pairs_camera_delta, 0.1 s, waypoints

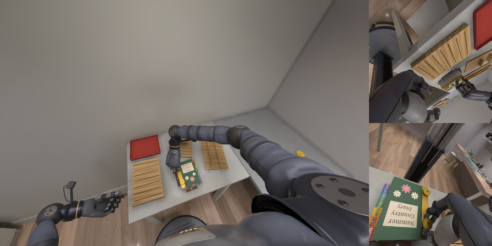R -42 256 716, 0 68 74, -9 73 -67, 17, tips 14 28 124, 25 60 126, 6 59 125, -10 40 64, -21 40 58. L -284 318 549, 93 -35 9, -16 -62 -76, 19, tips 15 -23 124, 15 -71 125, 7 -43 74, -10 -40 66, -21 -39 59. Base. Camera 771, 0 -68 -74

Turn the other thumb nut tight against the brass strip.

R: position x=+0 y=+0 z=+0 rotation rx=+0.0 ry=+14.2 rz=+15.4 grip=-15 thumb thumb_x=+4 thumb_y=+26 thumb_z=-9 index index_x=-3 index_y=-16 index_z=-6 middle middle_x=+0 middle_y=-10 middle_z=-5 ring ring_x=+0 ring_y=+0 ring_z=-4 little little_x=+1 little_y=+0 little_z=-3 | L: position x=+0 y=-1 z=+0 rotation rx=+0.1 ry=+0.0 rz=+0.2 grip=-1 thumb thumb_x=+0 thumb_y=+0 thumb_z=+0 index index_x=+0 index_y=+0 index_z=+0 middle middle_x=+0 middle_y=+0 middle_z=+0 ring ring_x=+0 ring_y=+0 ring_z=+0 little little_x=+0 little_y=+0 little_z=+0 | base forward=+0 left=+0 turn_left=+0.0
